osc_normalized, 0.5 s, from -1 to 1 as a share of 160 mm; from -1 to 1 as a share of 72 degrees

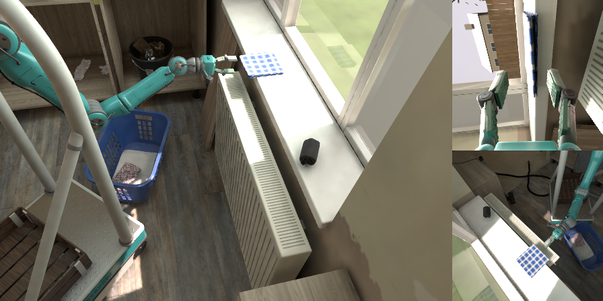R 968 -404 922, 70 -71 -10, -7 7 -99, 53. Camera -91 -977 1813, 56 30 -77, 53 -85 5

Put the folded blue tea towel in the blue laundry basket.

[0.258, -0.247, -0.096, -0.039, -0.041, -0.003, -0.10]
